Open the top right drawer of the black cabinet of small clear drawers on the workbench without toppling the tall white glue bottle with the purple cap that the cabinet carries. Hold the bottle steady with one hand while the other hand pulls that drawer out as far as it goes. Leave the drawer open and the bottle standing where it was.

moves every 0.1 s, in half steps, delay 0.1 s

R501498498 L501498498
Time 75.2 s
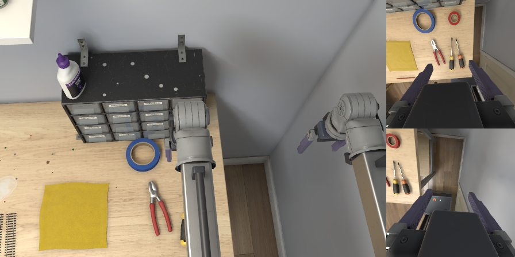C567 R593745337500600500600500509080e596683312 L509745330500600500600500509080e511683305

R486498502504500500500 L489496504506498501500
R467496509511500501500 L472496513516498503500
R445496514517500501500 L452494522523496507500
R430494518521500503500 L440488529532494508500
R420492520523500502500 L432484532536492508500
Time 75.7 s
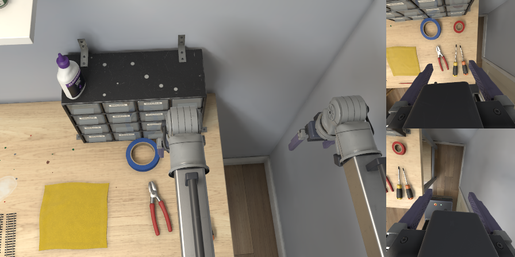C567 R586745340499600508600500509080e591683310 L502745334497599512599502511080e508683302

R422490521523500502500 L432478532536494508500
R422488521523500502500 L434472533538494509500
R421486522523500502500 L434466533538494509500
R421482522525500503500 L432462532538492509500
R421480522525500503500 L431458534535492510500
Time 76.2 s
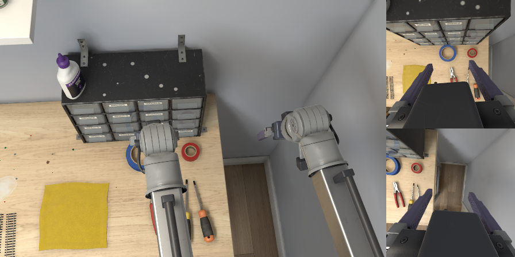C567 R565743346498596528600500509080e574683304 L484739342488590543598504518080e498683292

R422478521523500502500 L434454533535492510500
R421478522523500502500 L432448532538494509500
R424474521523500502500 L433444530538494509500
R422472521525500503500 L433440530538494509500
R422470521525498503500 L435436531538492509500
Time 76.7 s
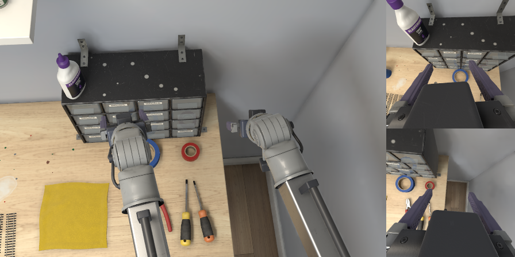C567 R544738352496588548600500509080e557683299 L467727351479571567597505526080e488683285

R421468522525498503500 L433432530538492509500
R424468521523500502500 L435430529535494510500
R422466521523500502500 L433426530537494511500
R422464521523500502500 L434424528538492509500
R422462521525500503500 L434422528538492509500
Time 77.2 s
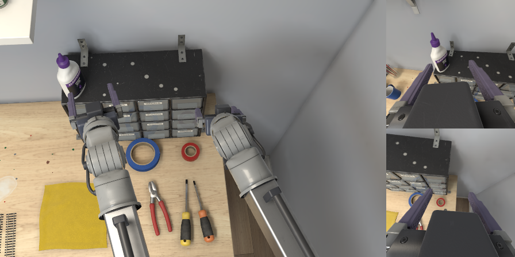C567 R524730358494576565600500509080e540683295 L449711360469544584594503533080e478683283

R431464516521500503500 L442428524533494509500
R450470512517500501500 L457442517525496507500
R472480509511500501500 L474462508516498503500
L492480503508498502500
R500494500
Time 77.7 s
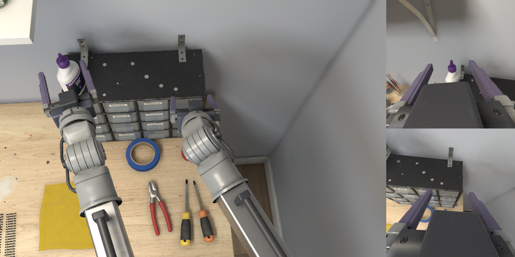C567 R510724362494566575600500509080e527683293 L437698364464523590593500537080e469683284

hold
hold
R502496496
hold
L504496497
hold
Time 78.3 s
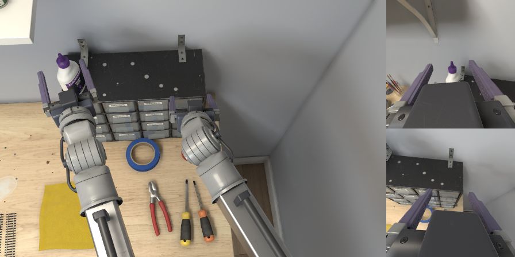C567 R510724362494566575600500509080e527683293 L437697364464523590593500537080e469683285

L504496497
L504496497
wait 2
R503500499 L503500499
R503510499e502512501 L503508499e500512500
R503524499e503528499 L503522499e498528499
R501538498e501540498 L502538496e498540499
R501548498e501546503 L502548496e498546499
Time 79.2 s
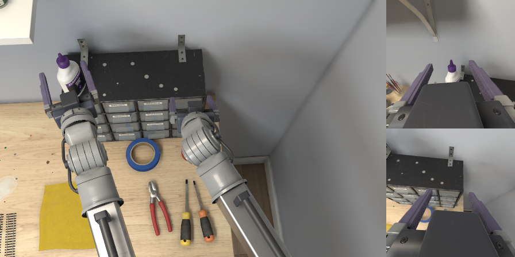C567 R510726362494566575600500509080e527685293 L438699364464523590593500537080e470685285

R501558498e499546506 L501558498e499546502
R504554497e500548504 L503554499e499548502
R503552499e502546501 L503550499e499546502
R504550497e502546501 L504548497e500546500
R501548498e500546500 L502546496e498546499
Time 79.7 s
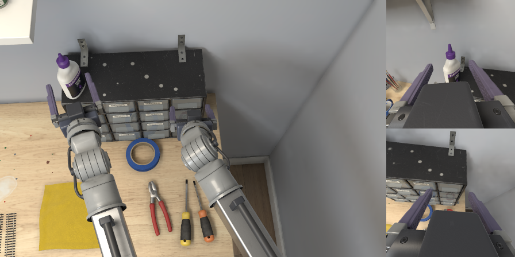C567 R510740362494567574600500509080e527697294 L437713364464524590593500537080e470697285

R502548496e500546500 L501546498e498546499
R501550498e500546500 L501550498e499546502
R503548499e502546501 L503548499e500546500
R503550499e502546501 L503548499e500546500
R502546496e501546498 L503544499e500546500
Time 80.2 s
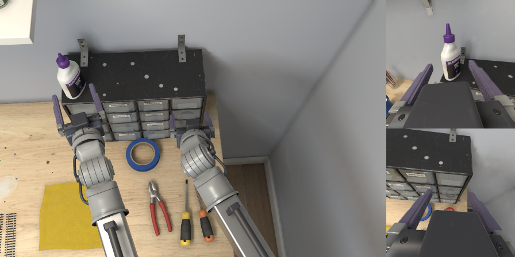C567 R510752362494567574600500509080e527710294 L437725364464524590593500537080e470710285

R501540498e501546494 L504538497e501546498
R501524498e501534494 L504524497e501534498
hold
hold
R503496499 L500494500
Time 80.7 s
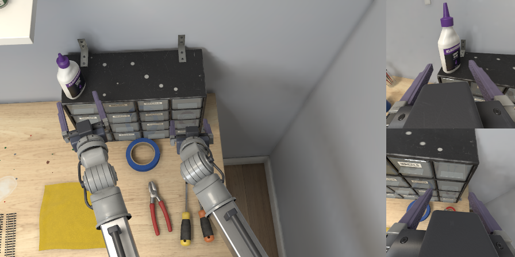C567 R510761362494566575600500509080e527719293 L438734364464523590593500537080e470719284

R501496507 L495496515
R500496518502498501500 L487496532502500501500
R500496529 L480494552
R501496536 L475494563
R498496537502500501500 L476496566
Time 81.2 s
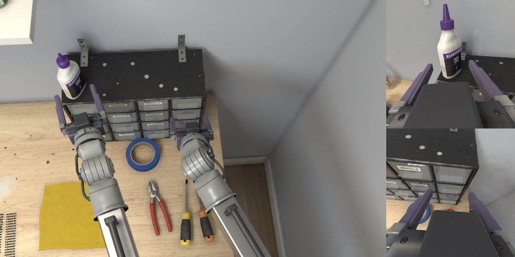C567 R510760365493565575600500510080e527719296 L435733371464522590593500537080e467719291

R497496534 L478496560
R500496524 L483496545
R501496516500500500495 L489496528502502501495
L497494512
R502496501 L500494504
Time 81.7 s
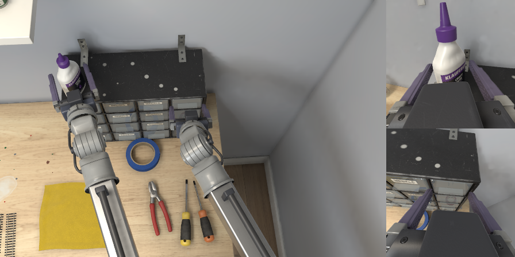C567 R509760373493565576600500510080e526719304 L429733385464522591593500537080e461719304

hold
R503496499500500500495 L503496499500500500495
hold
R503496499500500500495 L502496496500500500495
L502496496
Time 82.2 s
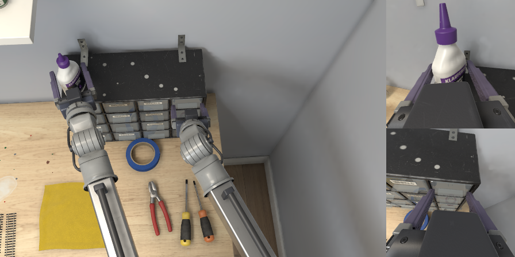C567 R509760374493565576600500510066e526719304 L429733386464522591593500537066e461719305

R501496498500500500495 L502496496500498500495
hold
R502496496499500502495 L503496499500500500495
hold
R504496497500500500495
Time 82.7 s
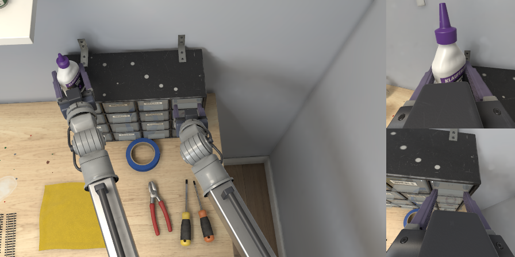C567 R509760374493565576600500510056e526719304 L429733385464522591593500537059e461719305

R503496499
L501496498500500500495
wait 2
R504496497
R506496496
R506496496500500500504
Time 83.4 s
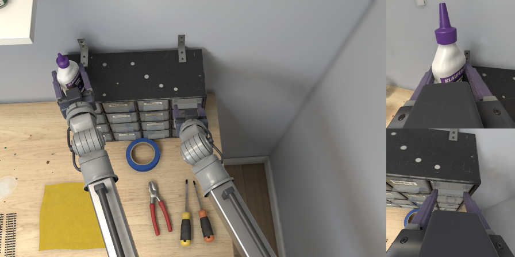C567 R509760374492565576600500510055e526719304 L429733385464522591593500537059e461719305

hold
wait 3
R506496487
R508496473
R511496454
R510496441
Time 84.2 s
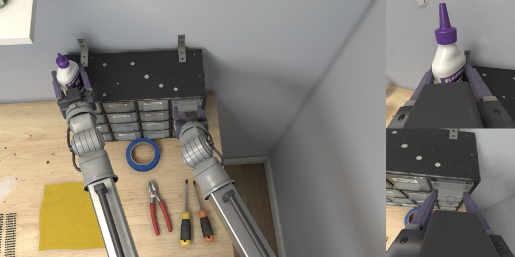C567 R509760371492565576600500510055e526719302 L429733385464522591593500537059e461719305

R511496430
R512496424
R513496422
R513496426
R512496437
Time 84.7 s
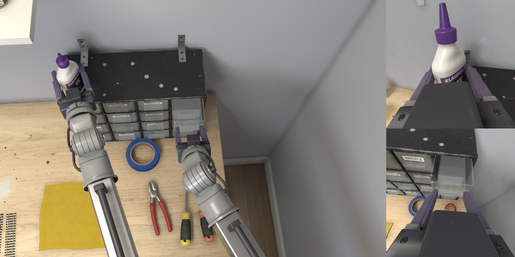C567 R510760354492565576600500510055e529719285 L429733385464522591593500537059e461719305

R511496448
R510496460
R508496473
R509496482
R509496486
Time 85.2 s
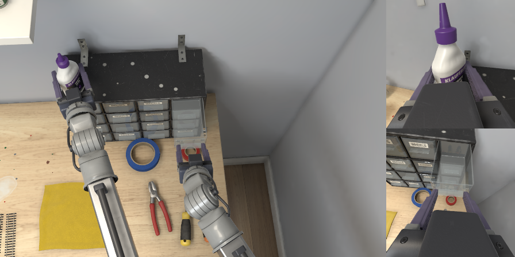C567 R511760343492565576600500510055e530719274 L429733385464522591593500537058e461719305

hold
hold
R508496488500500500524 L504496497500500500522
hold
hold
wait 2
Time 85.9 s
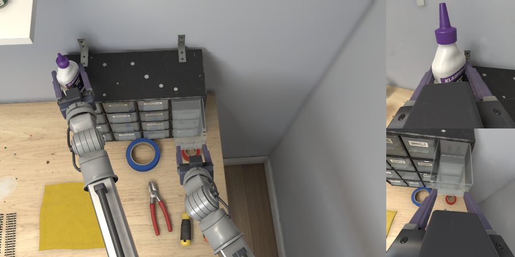C567 R512760342493565576600500510063e531719273 L429733385464522591593500537059e461719305

hold
R500496500
R501496498
R502496490 L507496486
R503496475 L516496466
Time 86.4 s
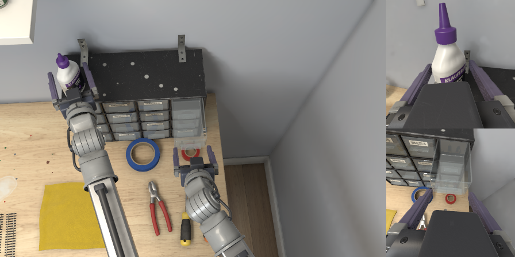C567 R512760341492565576600500510079e531719273 L429733385464522591593500537080e461719305

R505496461 L526496441
R505496452 L531496426
R507496448 L534496419
R508496446500500500500 L535496417
R507496452 L530496428
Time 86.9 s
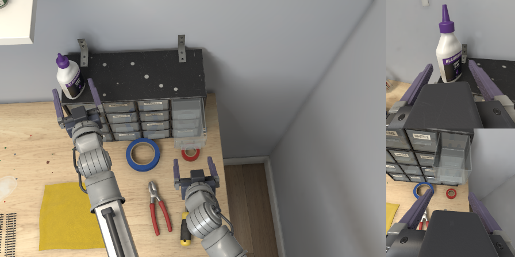C567 R513760332492565576600500510079e532719264 L435733371464522591593500537080e467719291

R505498462 L525496443
R503498475 L515498463
hold
hold
L502498501
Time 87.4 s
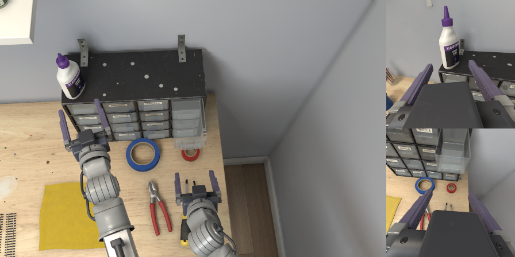C567 R514760324492565576600500510079e534719256 L440733359464522591593500537080e472719279

hold
hold
hold
hold
hold
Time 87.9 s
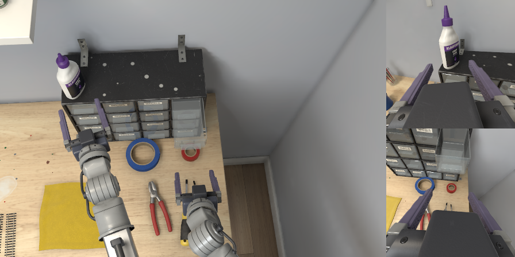C567 R514760324492565576600500510079e534719256 L440733359464522591593500537080e472719279

hold
hold
hold
hold
hold
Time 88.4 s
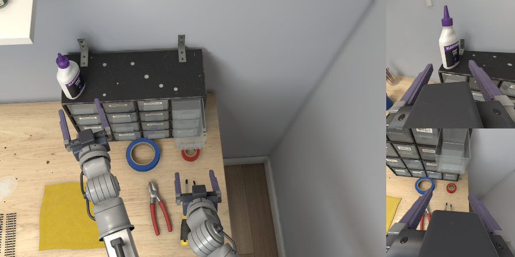C567 R514760324492565576600500510079e534719256 L440733359464522591593500537080e472719279

done
